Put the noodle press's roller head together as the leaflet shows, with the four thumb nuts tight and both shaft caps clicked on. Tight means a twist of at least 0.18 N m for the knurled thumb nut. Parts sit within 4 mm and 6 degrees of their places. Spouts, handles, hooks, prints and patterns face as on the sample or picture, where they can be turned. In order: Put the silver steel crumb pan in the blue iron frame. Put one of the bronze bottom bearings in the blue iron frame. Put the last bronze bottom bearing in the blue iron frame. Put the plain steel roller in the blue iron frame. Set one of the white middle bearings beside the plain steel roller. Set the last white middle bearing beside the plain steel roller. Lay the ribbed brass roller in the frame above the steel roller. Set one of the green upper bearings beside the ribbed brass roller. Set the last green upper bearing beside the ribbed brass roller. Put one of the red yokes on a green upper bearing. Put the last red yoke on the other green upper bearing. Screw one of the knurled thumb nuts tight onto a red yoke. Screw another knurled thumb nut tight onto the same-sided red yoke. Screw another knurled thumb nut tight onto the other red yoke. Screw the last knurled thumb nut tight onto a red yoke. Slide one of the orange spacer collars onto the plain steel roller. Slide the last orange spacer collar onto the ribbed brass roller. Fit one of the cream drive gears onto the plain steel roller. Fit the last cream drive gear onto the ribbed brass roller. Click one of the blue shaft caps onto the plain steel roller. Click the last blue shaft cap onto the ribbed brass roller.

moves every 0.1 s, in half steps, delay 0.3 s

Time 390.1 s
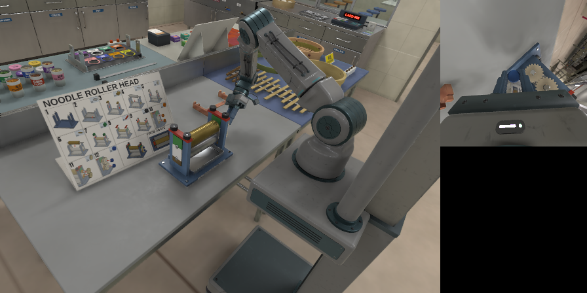C539 R529667489464567435544451425026e538560471

R464496460512486538500e503498499
R472498470506494519500
R486500484503498508500
hold
hold
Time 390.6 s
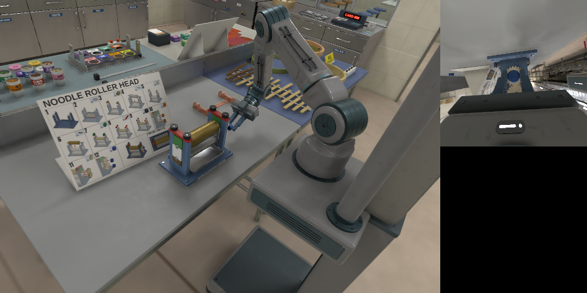C539 R530665478445551434575496434026e549557477

hold
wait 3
R496500498
R492502494
R491502491
R492500489
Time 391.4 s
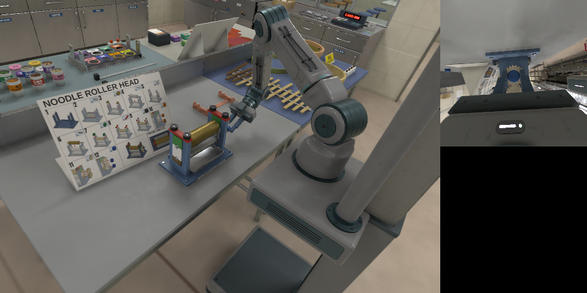C539 R528665476444550434576499435026e548557477

R490500488
R488500487
R488500487
R489500486
R488500485
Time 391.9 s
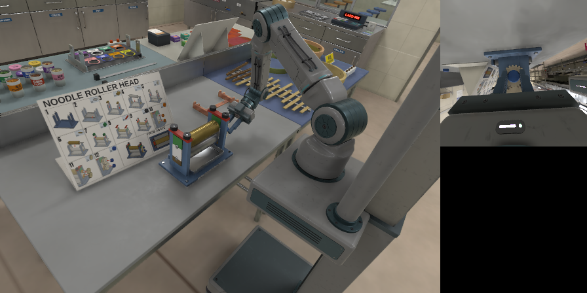C539 R526665474444550434576499435026e547557476

R486500484
R486500484497500501500
hold
R486502484
hold
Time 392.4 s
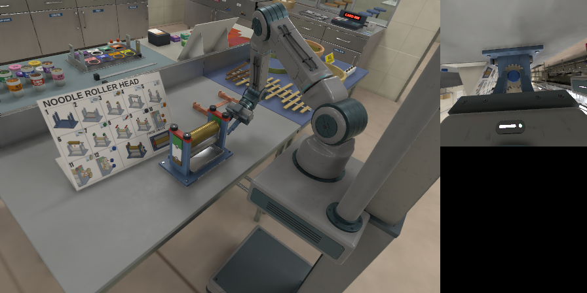C539 R524665472444551435575499434026e546555474

hold
R490502488
R495502493
R498502499
R501502503
R505502507
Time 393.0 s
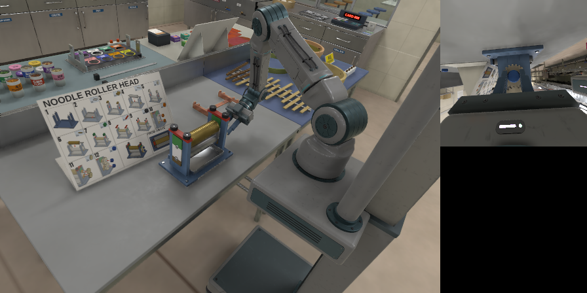C539 R524665472443550435575499434026e546556475

R508502511
hold
R504502504
hold
hold
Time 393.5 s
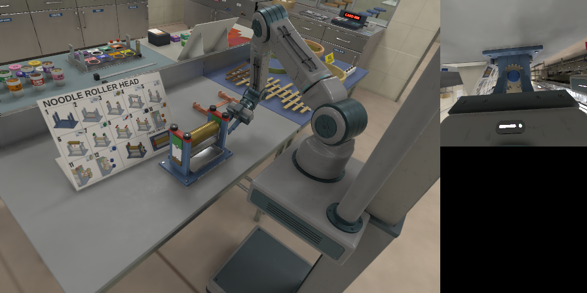C539 R525665473443549434576499434026e547557475

R501502503
R498502499
R497502496
R496502496
R496502496
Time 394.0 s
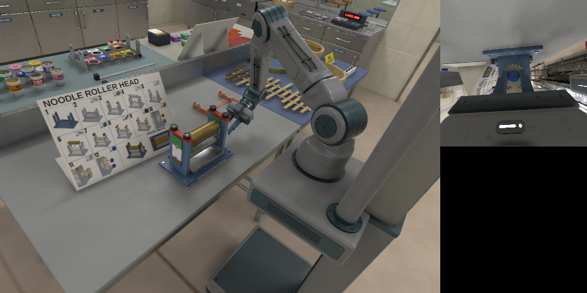C539 R525665473443549434575499434026e547557475

hold
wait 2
R499502497500500500512
hold
R500502500
hold
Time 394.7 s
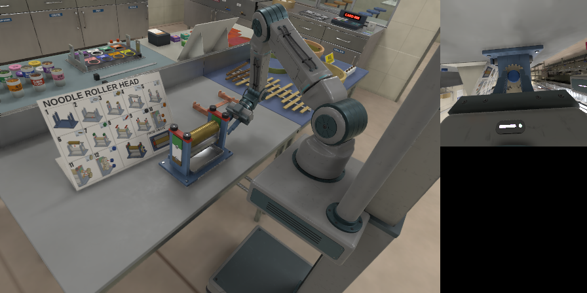C539 R524665472443549434575499434026e547556475

hold
hold
R512498513
R520490523500500500520
R517458520
R505424507
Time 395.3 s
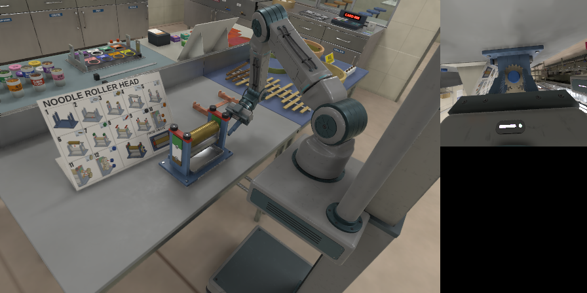C539 R524666472443549434576499434038e546557475

R500408500
R498410499
R500430500500500500500
R499454497
R498478499
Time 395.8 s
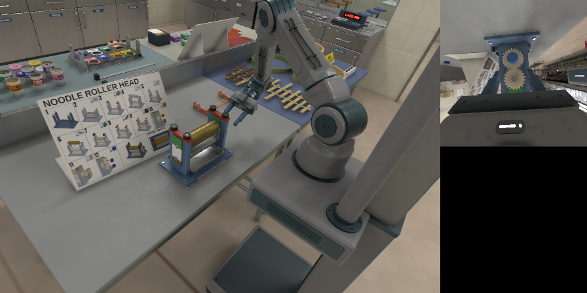C539 R527652475443550434575499434058e550546471

hold
R500500500
hold
hold
B507500500
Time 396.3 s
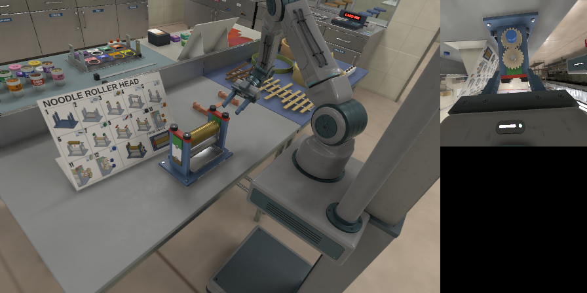C539 R527641475443550434575499434058e553538466

B520500500
B535500500
B547500500
B555500500
B559500500
B559500500
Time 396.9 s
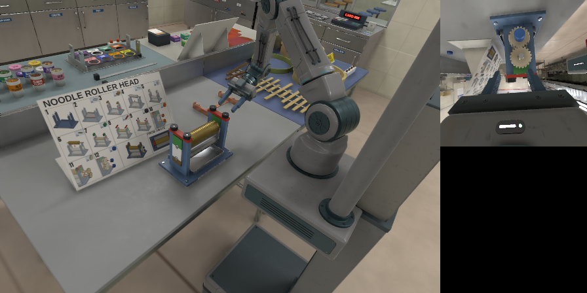C539 R521641480443550434575499434058e546538471

B555500501
B548500501
B537500501
B524500500
hold
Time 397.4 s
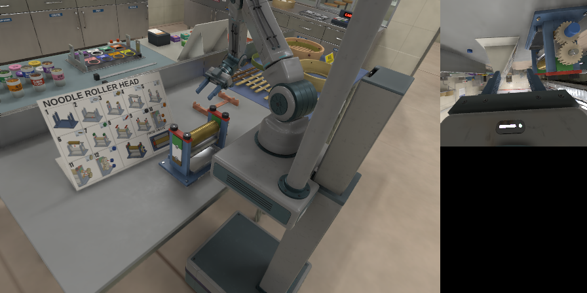C539 R497641500443550434575499434058e522538491

hold
hold
hold
hold
hold
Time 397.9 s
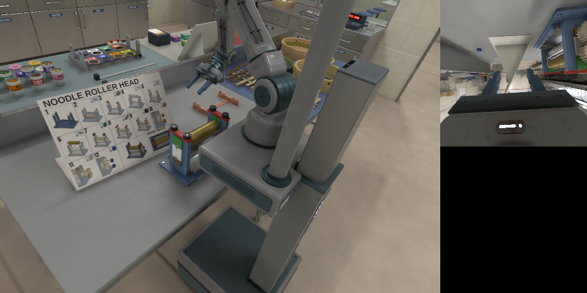C539 R488641507444550434576499435058e514538498

hold
R487502498508494506500
R476504495518488514500
R458506490529478523500
R445508488538470531500
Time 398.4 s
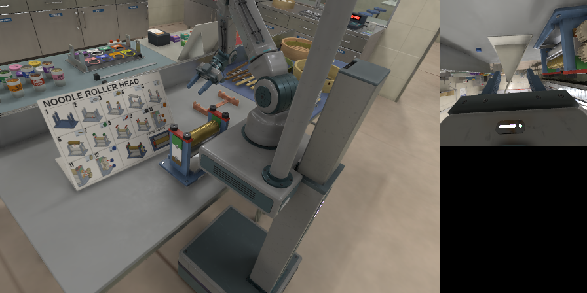C539 R488641507443550434576499434058e514538498

R435510487545464536500
R430512487546460537500
R429512486548458538500
R428512484548456538500
R429510484546456537500
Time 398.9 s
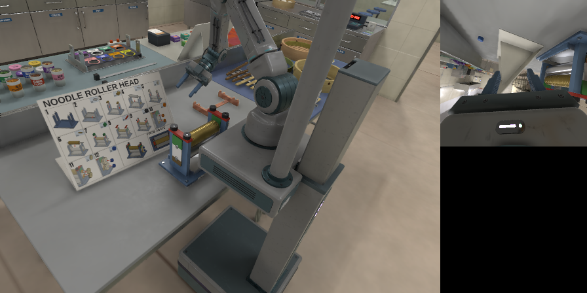C539 R476643505446556437584534458058e511536494

R429510486545454536500
R429512486545452536500
R429512486545452534500
R429512484544450533500
R429512484544448533500
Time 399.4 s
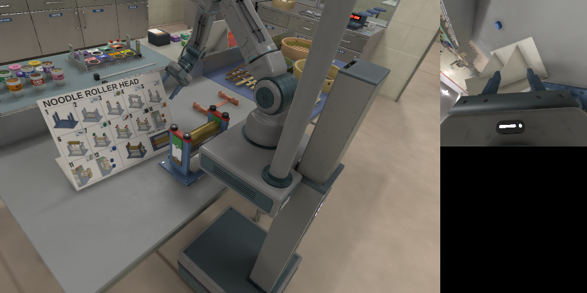C539 R456646501451565442571568517058e505536489

R429512486542448532500
R429512486541448530500
R431516485541446530500
R431518485539444529500
R430520487538442526500
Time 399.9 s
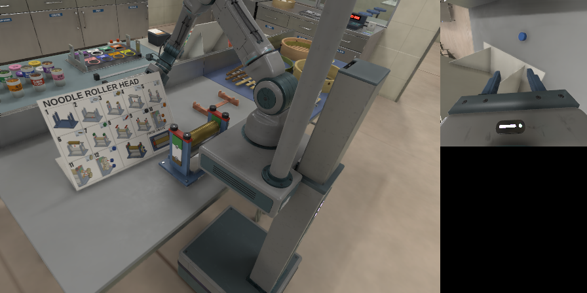C539 R435650497457575449521563575058e496539484

R430524487538442526500
R438536489537442525500
R449544490535442524500
R470552494532444521500
R487556500529452519500
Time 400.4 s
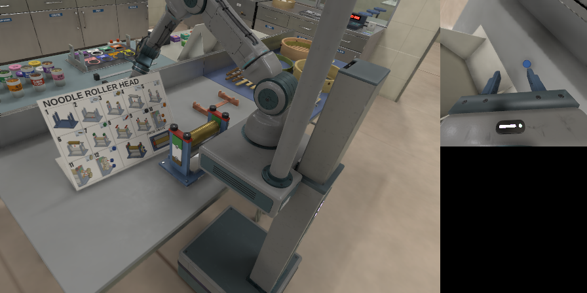C539 R417655494463582455468534588058e489546481

R497548501518468514500
R502534501508482506500
R502518501504494502500
hold
hold
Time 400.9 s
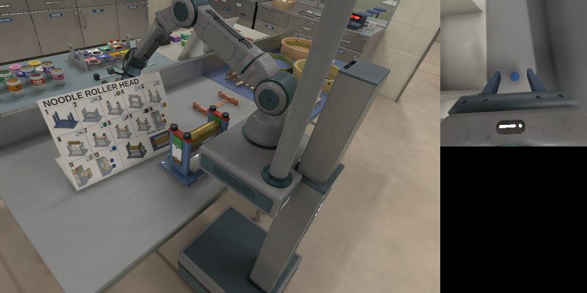C539 R410669493468586462426503568058e482557482

hold
hold
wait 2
R500510500
R501522498
R501534498500498500500
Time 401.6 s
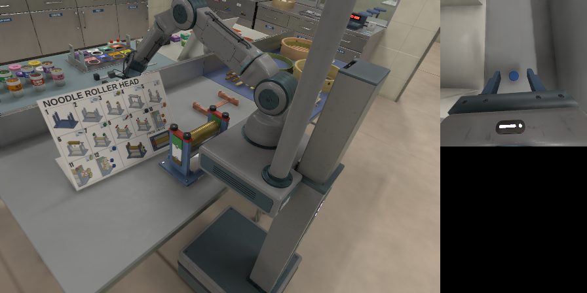C539 R410671493468587462425501566058e482558482

R502538501
R500532500
R501522498
R501510498
hold
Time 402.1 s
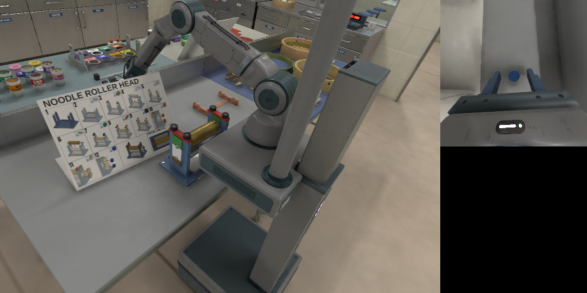C539 R410678493468587462424501565058e481563483

hold
R500500500500500500460
R500500500500500500460
R500500500500500500460
R500500500500500500474
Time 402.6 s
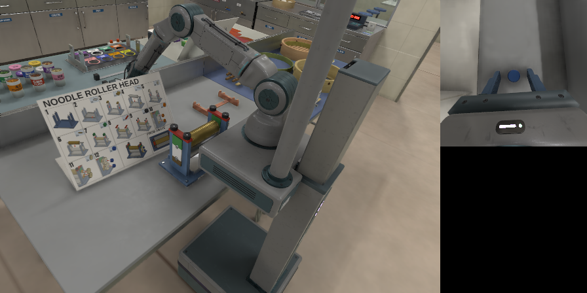C539 R410681492468587462424501565052e480565484

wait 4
R500482500498504499500
R504458502496508498500
R517434502487526491500
R536422505475544483500
R570436513468556479500
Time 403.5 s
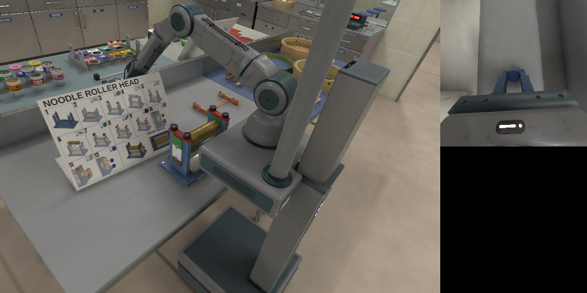C539 R410679493468587462425502566026e480564484

R602458520464560477500
R618476524462562474500
R621484523460560473500
R621488518461558471500
R622488517459558470500
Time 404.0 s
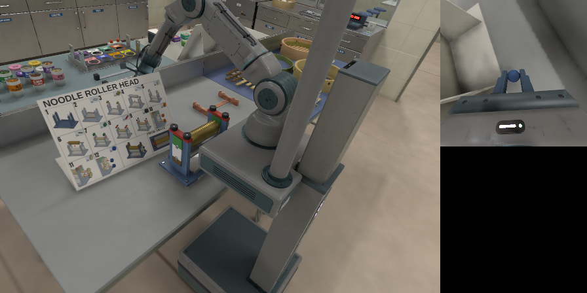C539 R425663495463582457460528587026e490547484

R623490513459558470500
R623490509457556469500
R623490500456554467500
R622490494456552467500
R622490490455550466500
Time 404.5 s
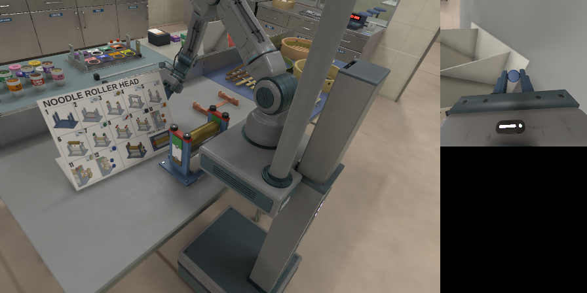C539 R461659499456574449527565571026e508537492

R622490485455550466500
R623490479454548463500
R623490475452546462500
R621490474452546462500
R620492471452544462500
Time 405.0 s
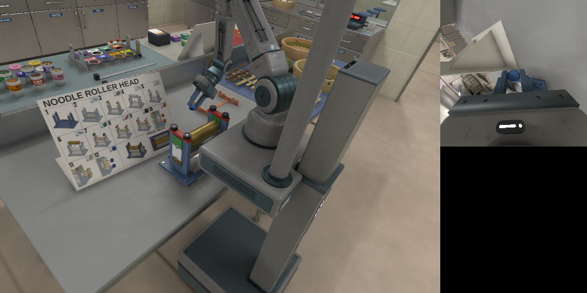C539 R491656497451566443569569521026e517535497

R621492469450542461500
R612492469450540461500
R562494457452536462500
R507496445459530466500
R477498448473518478500
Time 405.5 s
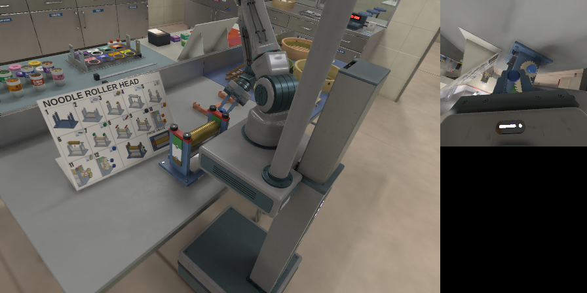C539 R524653489445556438584537460026e527539505

R476500463486508488500
R487500482
hold
hold
hold
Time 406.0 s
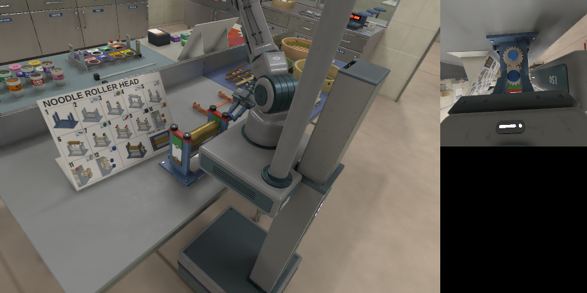C539 R528651477443550434576500435026e525542507

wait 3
R496502498
R492502494
R491502491
R492500489
R491500487
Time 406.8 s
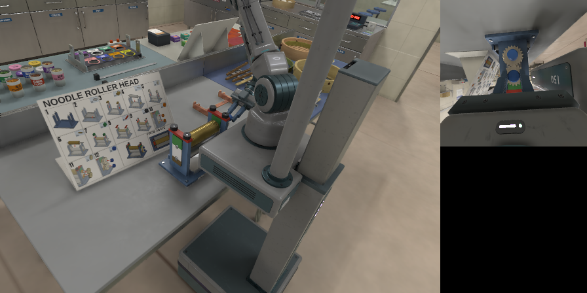C539 R527652476443550434576499435026e524542507

R489500486
R488500487
R488500487
R487500487e488500494
R486500484e486500493
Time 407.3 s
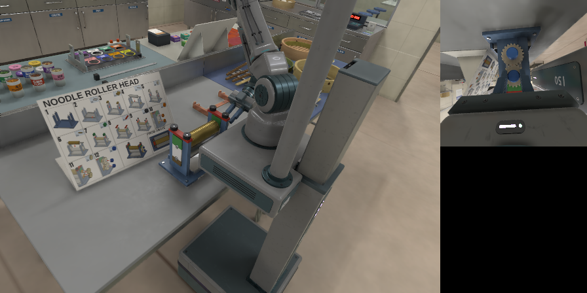C539 R525652473443550434576499435026e523542506

hold
hold
R486500484
hold
R488500485
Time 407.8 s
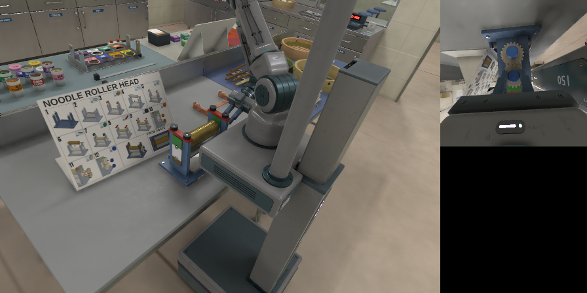C539 R524652472444551435575499434026e521541504

R493500492
R498500499
R503500504
R506500510
R508500511500500500500
hold
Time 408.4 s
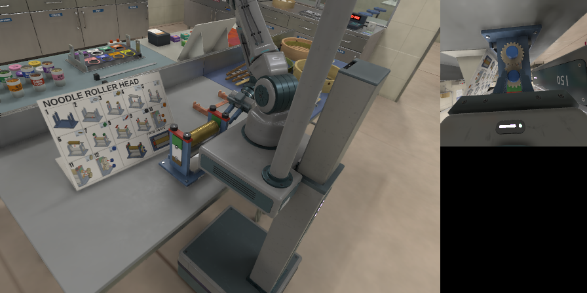C539 R524652472444550434576499435026e521542505

hold
R500500500
R496500496
hold
hold
R497500496
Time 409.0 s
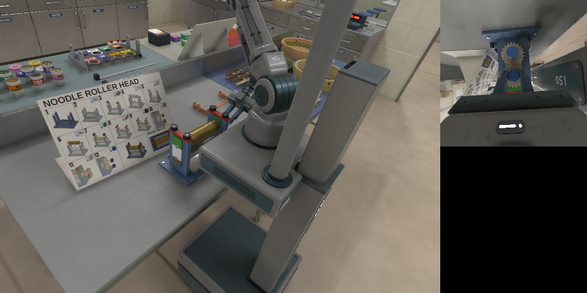C539 R524652473443550434576499435026e522542505

hold
R499500497500500500512
hold
hold
hold
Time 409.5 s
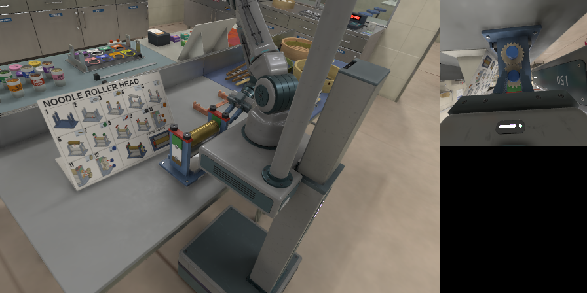C539 R524652472443550434576499434026e522542505

hold
hold
R512500515
R525496531
R535478542
R537456546
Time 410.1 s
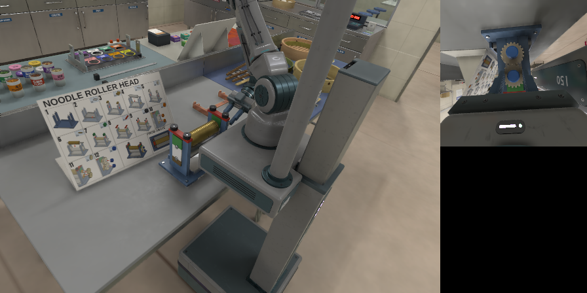C539 R524652472444550434576499435038e522542505

R539436547
R538428544
R529444535
R521466524
R511484514
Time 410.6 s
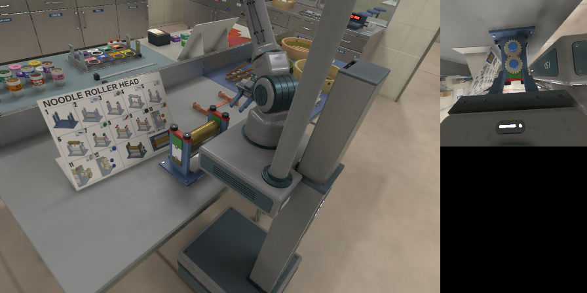C539 R535639485443550434575499434038e530533501

hold
hold
hold
hold
hold
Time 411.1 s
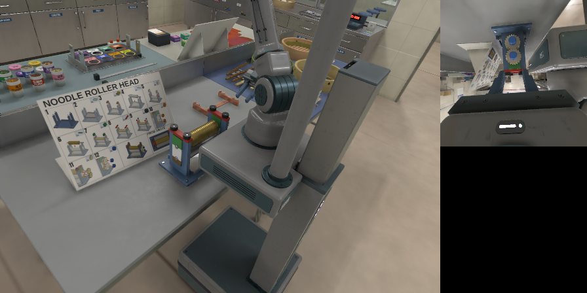C539 R538634488443550434576499434038e532531500

hold
hold
hold
hold
hold
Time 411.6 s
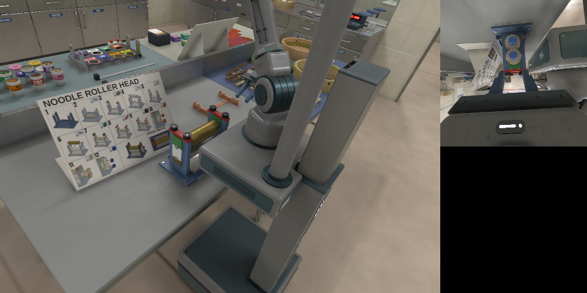C539 R538634488443550434576499434038e532531500

hold
hold
hold
hold
hold
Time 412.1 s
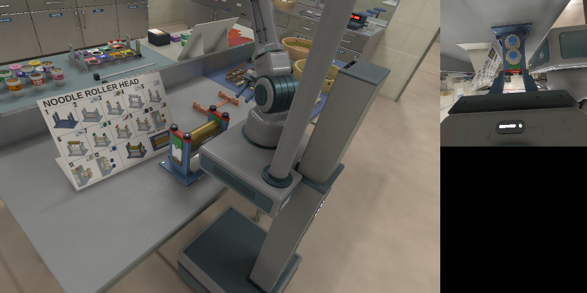C539 R538634488443550434576499434038e532531500

done
